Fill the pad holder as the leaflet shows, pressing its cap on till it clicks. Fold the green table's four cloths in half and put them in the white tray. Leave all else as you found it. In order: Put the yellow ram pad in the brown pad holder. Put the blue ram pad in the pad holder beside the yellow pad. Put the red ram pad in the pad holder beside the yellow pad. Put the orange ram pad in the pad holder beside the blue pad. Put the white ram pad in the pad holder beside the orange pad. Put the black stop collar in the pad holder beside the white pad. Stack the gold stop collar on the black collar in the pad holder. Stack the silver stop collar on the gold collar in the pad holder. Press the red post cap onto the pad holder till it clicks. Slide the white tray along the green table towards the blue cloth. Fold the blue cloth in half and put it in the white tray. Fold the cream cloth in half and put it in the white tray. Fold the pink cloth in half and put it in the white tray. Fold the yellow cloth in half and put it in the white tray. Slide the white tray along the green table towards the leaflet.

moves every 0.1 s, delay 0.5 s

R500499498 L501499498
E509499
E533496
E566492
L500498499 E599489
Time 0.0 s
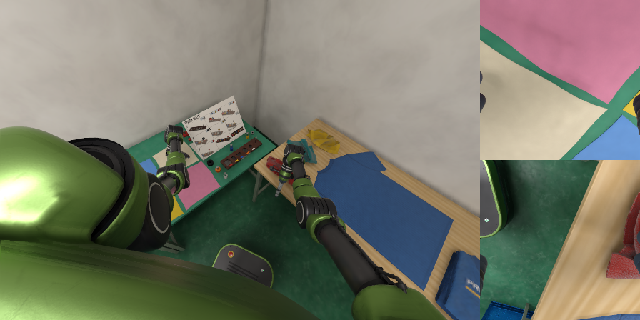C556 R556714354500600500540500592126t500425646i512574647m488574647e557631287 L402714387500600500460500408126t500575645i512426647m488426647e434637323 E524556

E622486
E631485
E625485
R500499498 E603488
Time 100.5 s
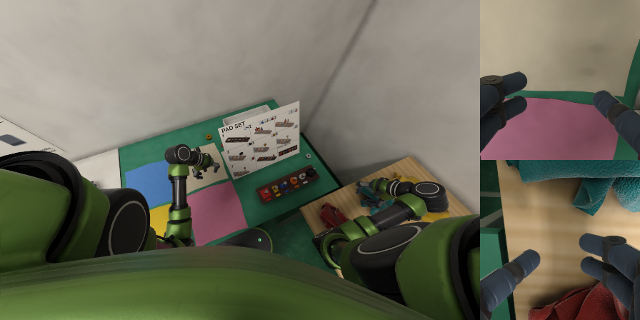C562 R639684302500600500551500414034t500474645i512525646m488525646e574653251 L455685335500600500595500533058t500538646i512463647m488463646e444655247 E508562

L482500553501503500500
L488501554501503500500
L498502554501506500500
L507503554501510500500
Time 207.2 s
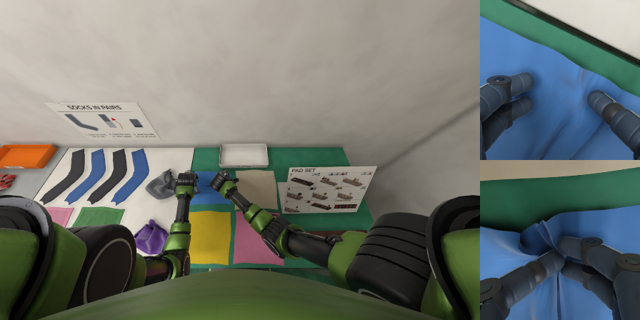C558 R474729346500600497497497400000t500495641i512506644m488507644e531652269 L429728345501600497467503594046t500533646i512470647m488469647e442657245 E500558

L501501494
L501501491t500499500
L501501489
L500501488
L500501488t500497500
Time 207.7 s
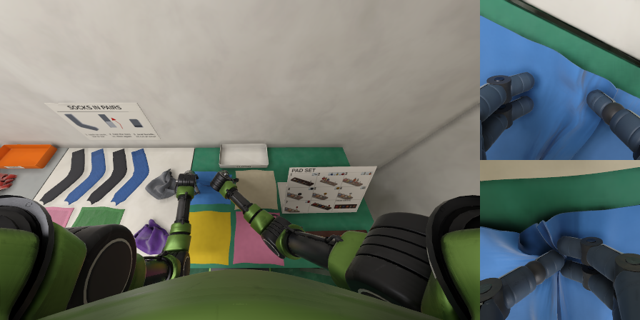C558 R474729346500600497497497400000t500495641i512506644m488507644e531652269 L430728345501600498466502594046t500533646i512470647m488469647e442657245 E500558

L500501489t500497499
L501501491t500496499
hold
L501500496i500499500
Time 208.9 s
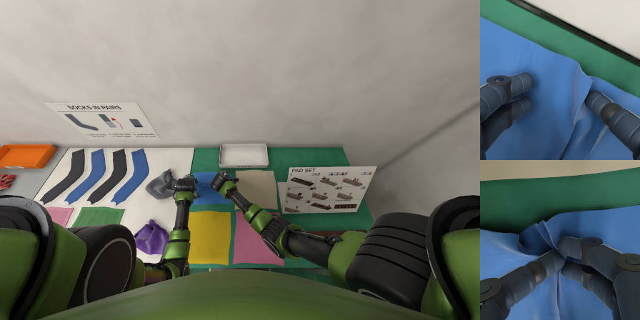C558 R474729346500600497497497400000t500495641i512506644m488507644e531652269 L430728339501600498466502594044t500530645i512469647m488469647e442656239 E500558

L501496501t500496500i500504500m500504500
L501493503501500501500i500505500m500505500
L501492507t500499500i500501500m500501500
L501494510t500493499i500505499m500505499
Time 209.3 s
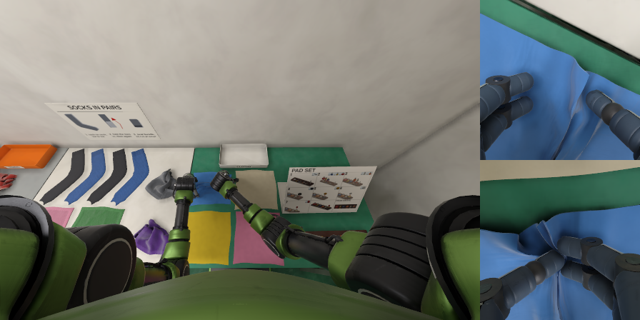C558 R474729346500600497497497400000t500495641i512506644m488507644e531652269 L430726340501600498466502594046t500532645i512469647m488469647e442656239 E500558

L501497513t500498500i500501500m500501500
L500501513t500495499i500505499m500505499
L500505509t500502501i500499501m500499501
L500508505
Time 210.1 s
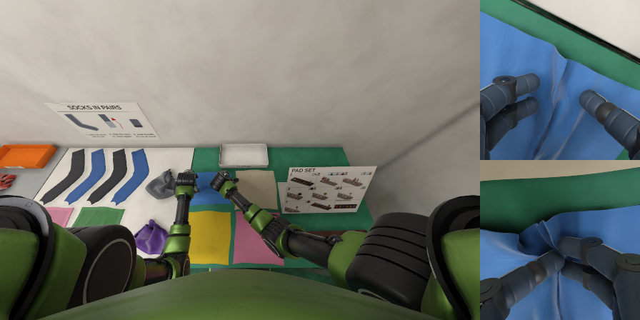C558 R474729346500600497497497400000t500495641i512506644m488507644e531652269 L430724345500600499466501594033t500525645i512475646m488475646e442657243 E500558

L500504499
hold
L501502499
hold
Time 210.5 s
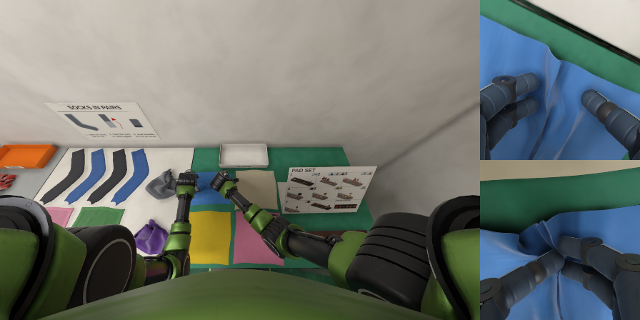C558 R474729346500600497497497400000t500495641i512506644m488507644e531652269 L430727346500600499466501594037t500528646i512474647m488474647e442657245 E500558

hold
Lt500495500i500505500m500505500
Li500506500m500506500
Lt500494500
Lt500494499i500507499m500506499
L500501500t500494499i500507499m500507499
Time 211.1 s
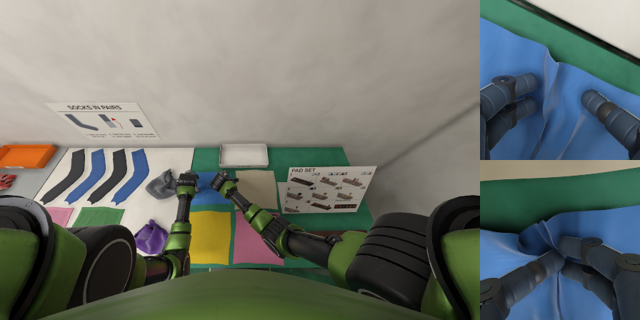C558 R474729346500600497497497400000t500495641i512506644m488507644e531652269 L430729346500600499466501594037t500528646i512473647m488473647e442657246 E500558

Lt500495500i500502499m500502499
L500501501t500496500
Lt500496500
Lt500495500i500501500
L501502499
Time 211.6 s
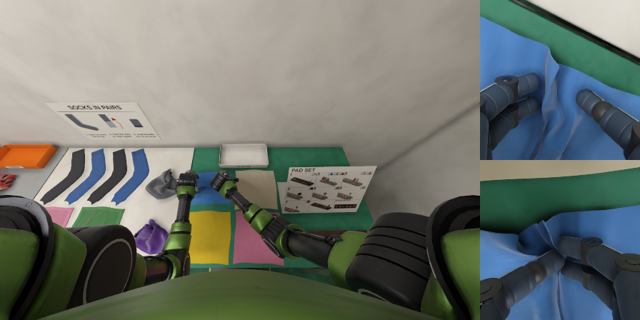C558 R474729346499600498497497400000t500495641i512506644m488507644e531652269 L430728346500600498466502594030t500522646i512475647m488475647e441657246 E500558

Lt500495500
L501502498t500494500
hold
Lt500493499
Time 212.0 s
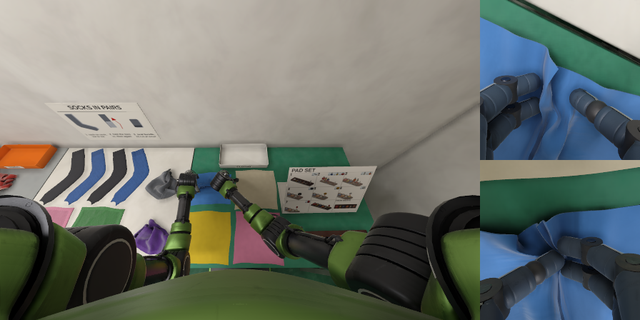C558 R474729346500600497497497400000t500495641i512506644m488507644e531652269 L430729346500600499466501594023t500516645i512475647m488477646e442657246 E500558

Lt500493499
Lt500493499
Lt500493499
L501503497t500493499
Lt500493499
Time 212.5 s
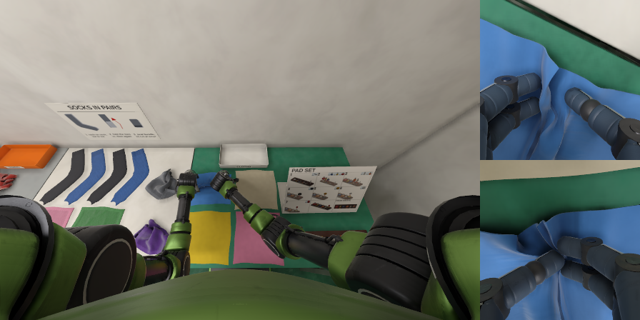C558 R474729346500600497497497400000t500495641i512506644m488507644e531652269 L430728347500600500466500594020t500513646i512475647m488477646e442657246 E500558

Lt500496498i500504499m500502500
Lt500493496i500507498m500505499
Lt500491495i500508498m500507498
hold
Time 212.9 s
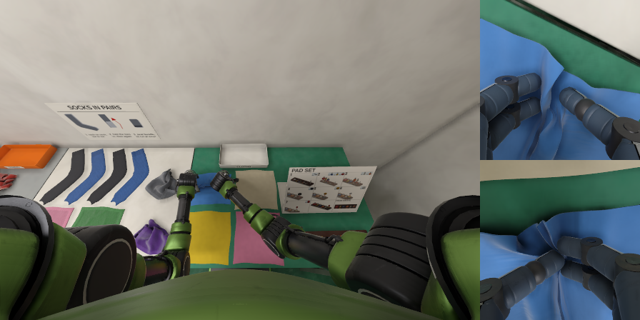C558 R474729346500600497497497400000t500495641i512506644m488507644e531652269 L430728347500600500466500594014t500507646i512475647m488477646e442657246 E500558

hold
Lm500503500
L500502499
hold
hold
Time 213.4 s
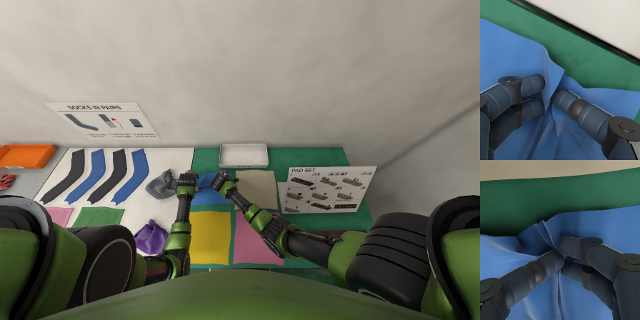C558 R474729346499600497497497400000t500495641i512506644m488507644e531652269 L430729346500600499466501594004t500501643i512480646m488480646e441657246 E500558

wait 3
L500501500
hold
hold
L500502499
hold
hold
L500501500
hold
hold
L500502499
hold
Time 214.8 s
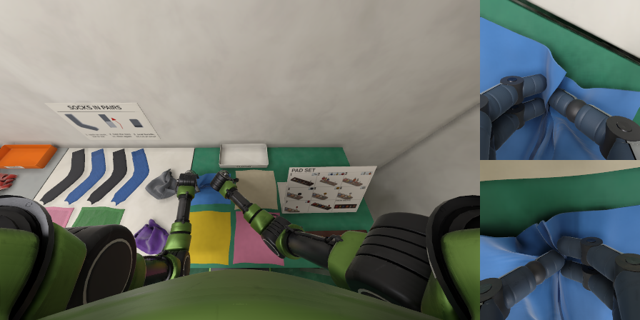C558 R474729346499600497497497400000t500495641i512506644m488507644e531652269 L430729346500600499466501594001t500499642i512481645m488481645e441657246 E500558

hold
L500501500
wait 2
Rt500517491i500486494m500486494 Lt500493496i500508498m500507498
Rt500515492i500487494m500487494 Lt500487492i500513496m500513496
Rm500488495 Lt500487492i500514495
Rt500514493i500488495 Lm500512496
Rt500513493 Lm500512496
Rm500489495 Li500513496
hold
Ri500489495
R501498499 L500498499500501500500
R501494499 L500494499
R500488499t500512493 L500488499501501500500
R500482499t500512494 L501482499501501500500
R500478498501500500500 L501477499501502500500
R501475498 L501475499500502500500
R501473499501500499500 L501473499500502501500
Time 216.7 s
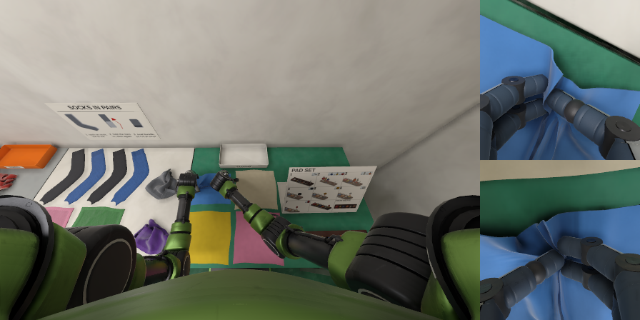C558 R474729346499600497497497400000t500495642i512506644m488507644e531652269 L430729346500600498466502594000t500497642i512482645m488483645e441657246 E500558

R500473500 L501473499500502501500
R500473500 L501473499500502500500
R500473499501500500500 L500473499500502500500m500512496
R501473499 L501473500501502500500
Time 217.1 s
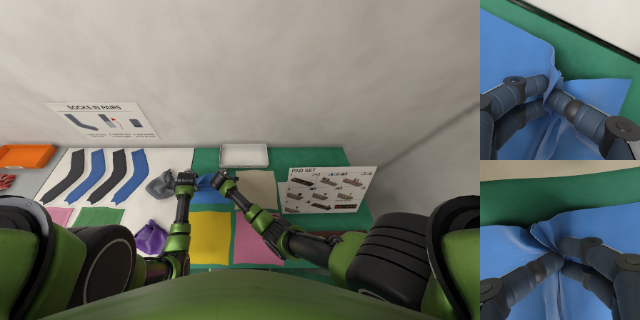C558 R474724346499600498497498400000t500495642i512506644m488507644e532652267 L430723346500600499468501595000t500497642i512483645m488483645e442657244 E500558

R502473500 L502473501501503500500
R503473503501500500500 L503473503
R504474505 L504474505501503500500
R506475507502500500500 L505475507501503500500
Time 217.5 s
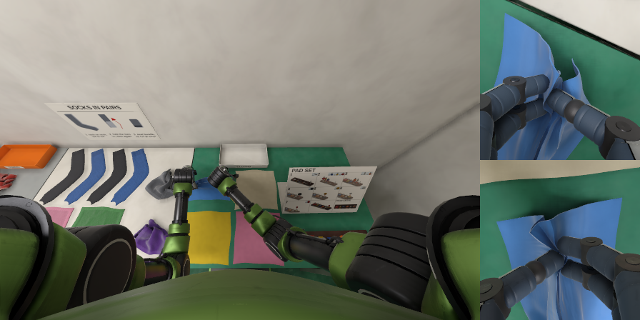C558 R474715346500600499497499400000t500495642i512506644m488507644e533653267 L430715346500600499470500595000t500497642i512483645m488483645e442657243 E500558

R507476508 L507476508502503500500
R508476509502501500500 L508476509502503500500
R508477510502501499500 L509477510502503500500
R507479510503501499500 L508478510502503500500
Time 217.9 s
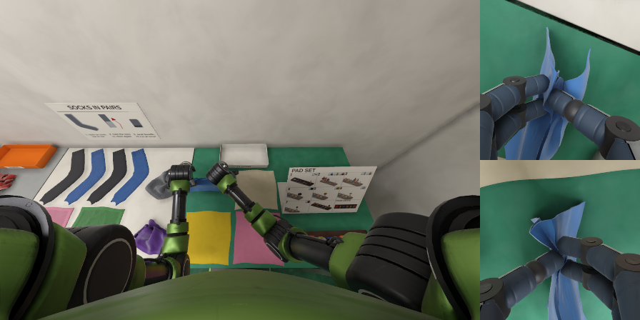C558 R474704346500600500497500400000t500495642i512506644m488507644e533653266 L430704347500600500473500596000t500497642i512483645m488483645e442657244 E500558

R507481509 L507481509502502500500
R505485507 L505486506
R504489504501500500500 L504489504501501500500
R503494501 L503493502
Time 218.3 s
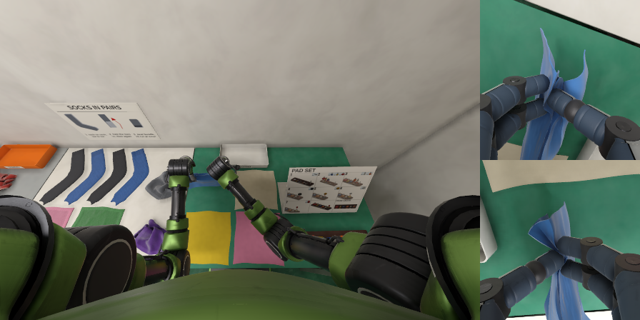C558 R476696349500600502497502400000t500495642i512506644m488507644e533653267 L432696349500600502477498597000t500497642i512483645m488483645e442657246 E500558

hold
R501499499
hold
L500500499
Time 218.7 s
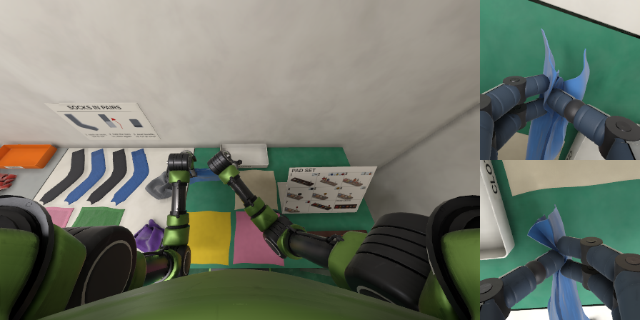C558 R478690353501600504496504400000t500495642i512506644m488507644e533652269 L434690353500600505479496598000t500497642i512483645m488483645e441657250 E500558

hold
hold
hold
L500500499
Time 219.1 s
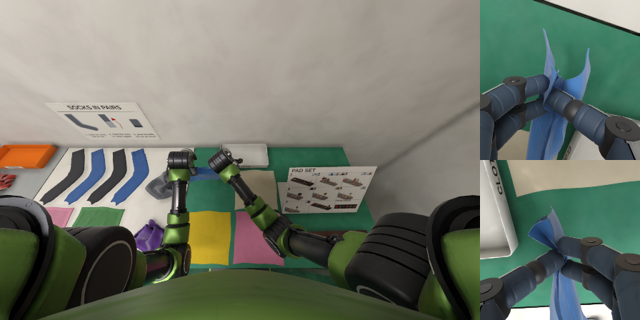C558 R479688353501600505496505400000t500495642i512506644m488507644e533652269 L435687354500600505480495598000t500497642i512483645m488483645e441657251 E500558

hold
hold
hold
hold
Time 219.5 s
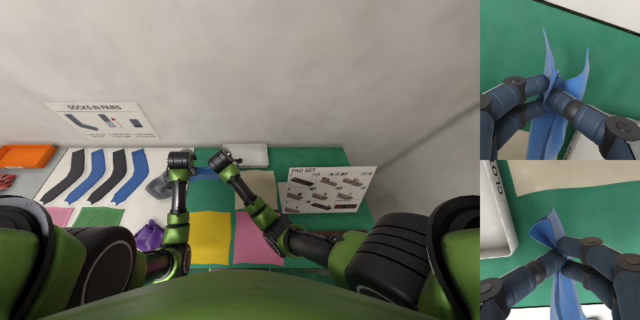C558 R479688354501600505496505400000t500495642i512506644m488507644e533652269 L435688354500600505480495598000t500497642i512483645m488483645e441657251 E500558

R504499502 L504499502501501500500
R507499506501500501500 L507499506
R513499513502500501500 L513499512502501501500
R518500519503501500500 L517499518502501501500
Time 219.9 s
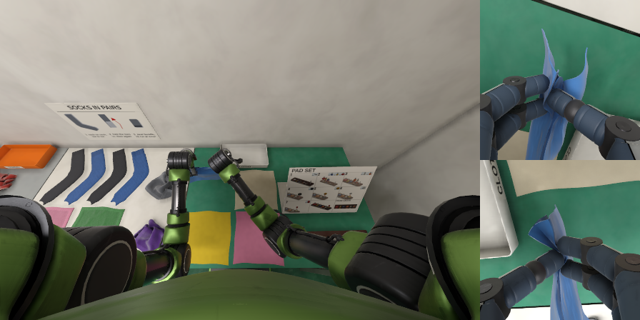C558 R479688354501600505496505400000t500495642i512506644m488507644e533652269 L435688354500600505480495598000t500497642i512483645m488483645e441657251 E500558

R522500524503500500500 L522499523503502500500
R525499526503500500500 L524498527504503500500
R526499528504500500500 L526498528504503500500
R526499528504500500500 L526498528504503501500
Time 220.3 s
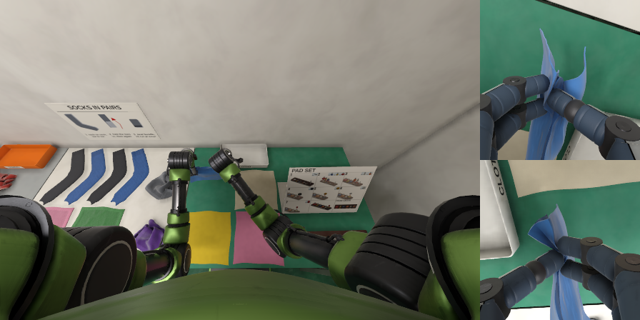C558 R479688354501600505496505400000t500495642i512506644m488507644e533652269 L436688355500600506481495598000t500497642i512483645m488483645e441657251 E500558

R526499528504500500500 L526498528504502501500
R526499528504500500500 L526499528504502500500
R526499528504500500500 L526499528504502500500
R527498528504500500500 L526499528504503500500
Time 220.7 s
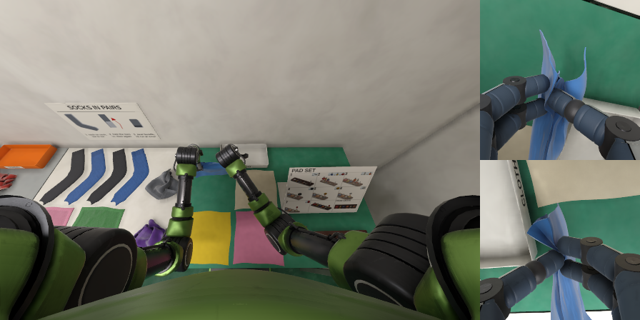C558 R487688363500600508496508400000t500495642i512506644m488507644e534652271 L443688363500600509483491598000t500497642i512483645m488483645e442656257 E500558

R526499528504501500500 L526498528504503500500
R526499528504500500500 L526498527504503500500
R526499528504500500500 L526498527504503500500
R526499528504500500500 L525499528504502500500
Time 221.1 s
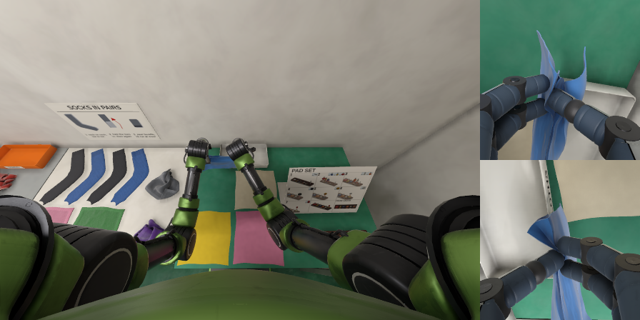C558 R496688373500599513496513401000t500495642i512506644m488507644e536651274 L452687374499599513486487598000t500497642i512483645m488483645e444655266 E500558

R526499528504500500500 L525499528504502500500
R525499529505500500500 L525499529504502500500t500487492
R524501529505500500500 L524500529504503501500
R522502530505500500500 L522501530505503501500
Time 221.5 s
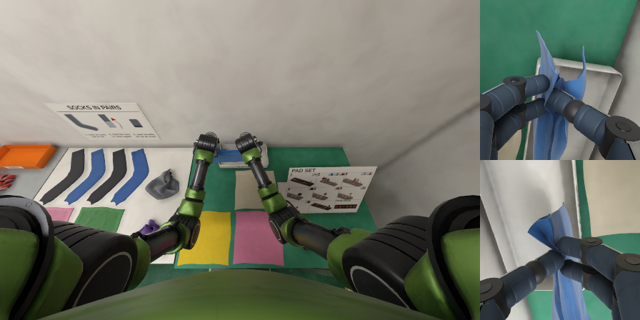C558 R505688384500599517496517402000t500495642i512506644m488507644e538650278 L461687384500598518489483598000t500497642i512483645m488483645e447653274 E500558

R519503532505500500500 L518503532505503501500
R515505533505500500500 L515505533505502500500
R513509533505501500500 L512509533505502500500
R510514531505500500500 L510514530505502500500
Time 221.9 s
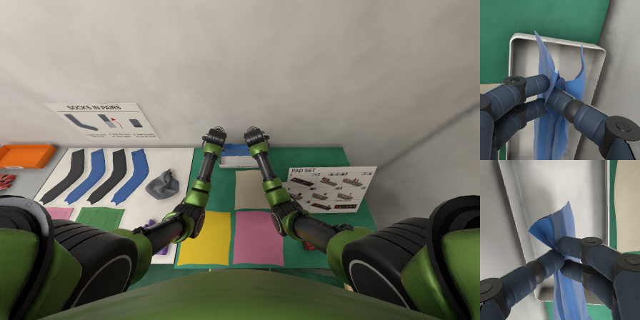C558 R514688395500598521496521402000t500495642i512506644m488507644e540648283 L470687395500598522492478597000t500497642i512483645m488483645e450649282 E500558

R508520523 L507520523504502500500
R505522515 L504523515
R502520507 L501520507
R501516503 L500516502
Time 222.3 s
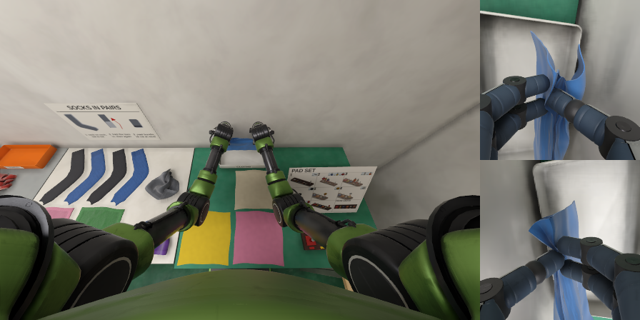C558 R521689407500596527496527404000t500495642i512506644m488507644e541645290 L477689407500596527496473596000t500497642i512483645m488483645e454644292 E500558

R500517503t500512493i500488495 L499516501
R500519502 L499519501
R500519501 L499518499
R500517498 L500516496
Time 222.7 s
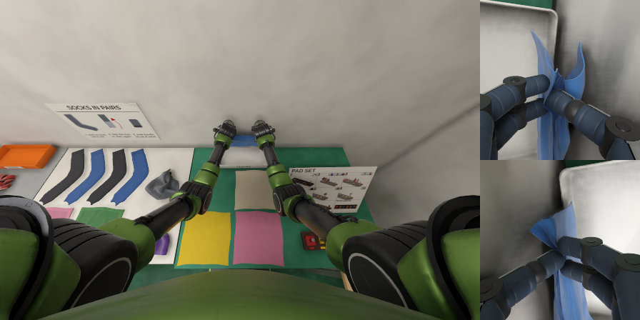C558 R524696416500595530496530405000t500495642i512507644m488507644e541641297 L481695416500595531498469595000t500497642i512483645m488483645e457639299 E500558

R500513492497500500500 L500512490499500500500
R500510485496500500500 L500509484498500500500
R500507480496500500500 L499506480498500500500
R499505477497500500500 L499506477498500500500
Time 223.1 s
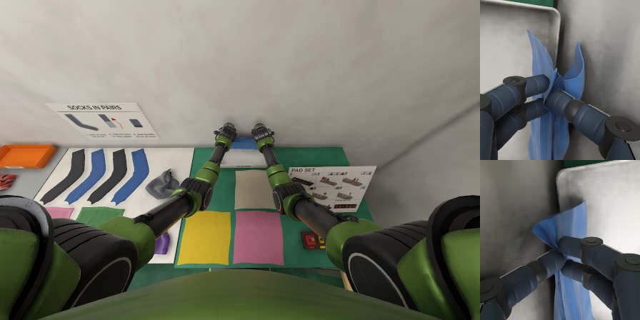C558 R525702417500595532496532405000t500495642i512507645m488507644e541641299 L481702418500595531498469595000t500497642i512483645m488483645e457637302 E500558

R499507477497500500500 L499508477497500500500
R500510478497500500500 L499510478497500500500
R500514479496500500500 L500513480496500500500
R500515481495500500500 L500515481495500500500
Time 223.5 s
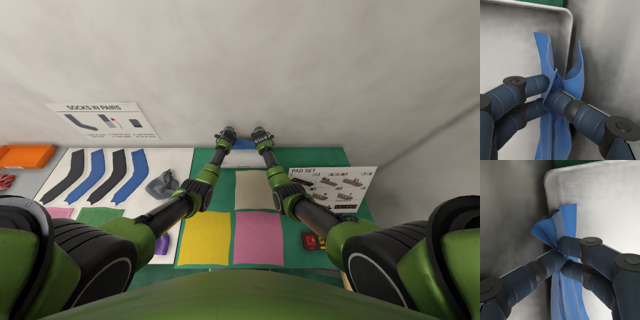C558 R525708414500595530496530405000t500495642i512506645m488507644e541641297 L481707414500595530498470595000t500497642i512483645m488483645e457639299 E500558

R500517481495500500500 L500517482494500500500
R500517483495500500500 L499518483495500500500m500512496
R500518483495500500500 L500517484496500500500
R500517486496500500500 L500517485496500500500
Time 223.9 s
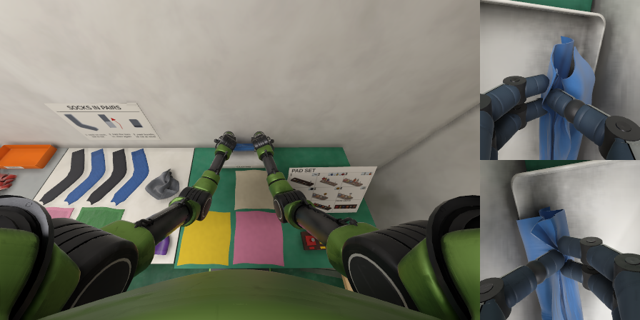C558 R524710407500596527496527404000t500495642i512506645m488507644e542645292 L480710407500596527498473596000t500497642i512483645m488483645e456643294 E500558

R500516488497500500500 L500516488
R500514490497500500500 L499515490497500500500
R500513492497500500500 L499514491497500500500
R500510493 L500510493497500500500
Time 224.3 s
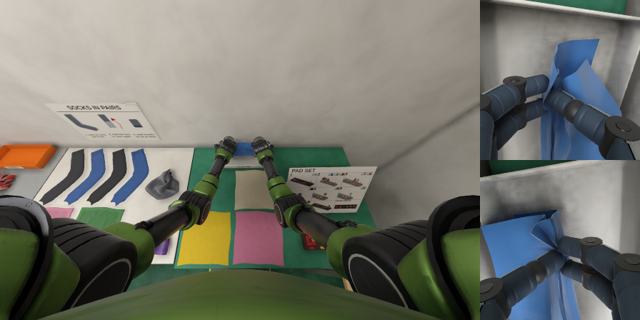C558 R524716401500598522496522402000t500495642i512506645m488507644e542646288 L480715401500598522497478598000t500497642i512483645m488483645e455644291 E500558

R500506495499500500500 L500506495
hold
R500500499
L499500499
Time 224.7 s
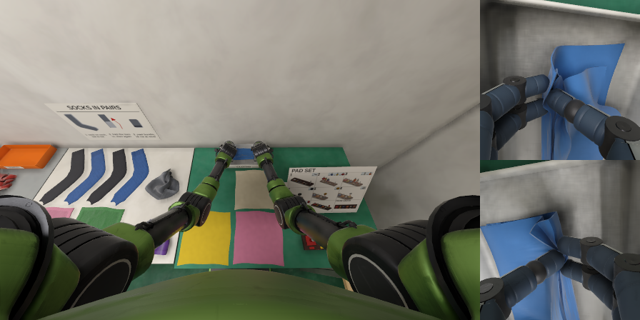C558 R524723396500599516496516401000t500495642i512506645m488507644e542647288 L480723396500599517497483599000t500497642i512483645m488483645e455645290 E500558

hold
hold
hold
hold
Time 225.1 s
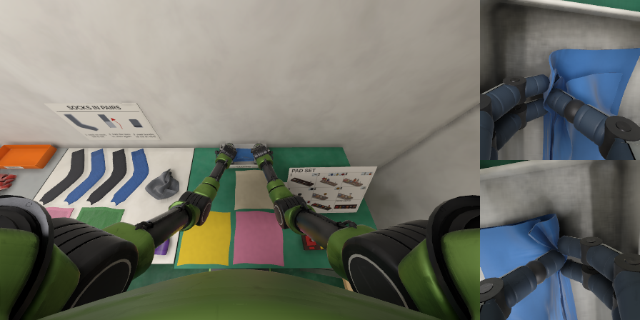C558 R524726394500599514496514401000t500495642i512506645m488507644e542647288 L480725394500599514497486599000t500497642i512483645m488483645e455645291 E500558

hold
L499498499
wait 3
Rt500512494
Rt500506497i500494497m500494498 Lt500495496i500509497m500508497
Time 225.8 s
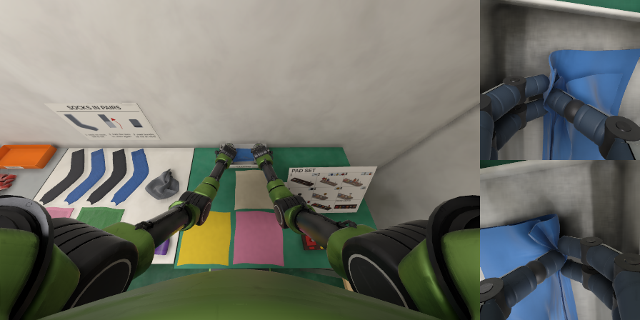C558 R524726394500599514496514401000t500495642i512506645m488507644e542647288 L480726394500599514497486599000t500497642i512483645m488483645e455644291 E500558

Rt500494501i500505500m500505500 Lt500511502i500502500m500502500
Rt500485503i500513502m500512502 Lt500522503i500498501m500497501
Rt500484503i500514502m500514502 Lt500523504i500496502m500495502
Ri500510502m500510502 Lt500515502i500496501
Rt500496501i500504501m500504501 Lt500505501m500498501
hold
Ri500502500
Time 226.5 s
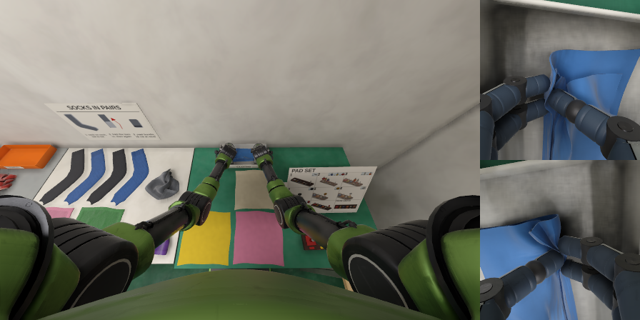C558 R524726394500599514496514401000t500494642i512507645m488507644e542647288 L480725394500599514497486599000t500500642i512484645m488484645e455645291 E500558

Ri500503500
hold
hold
hold
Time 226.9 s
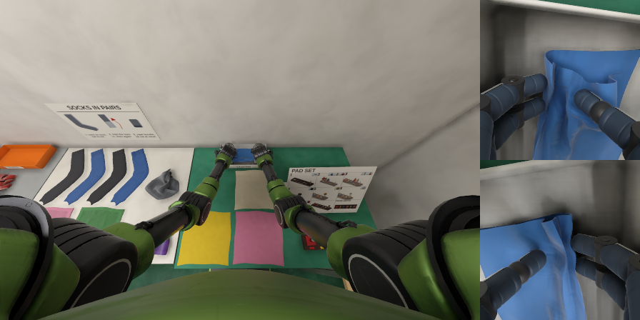C558 R524726394500599514496514401023t500479645i512519646m488520647e542646288 L480725394500599514497486599024t500521646i512480646m488480647e455645291 E500558

R500495498 L500495499
R500491498 L500491498
R500484499500501500500 L500484498
R499478499 L500478498
R499472498i500499500 L501472498
R500470496 L501470495
R502471490499500500500 L504472488499500500500
R504475483498500500500 L505477481498500501500
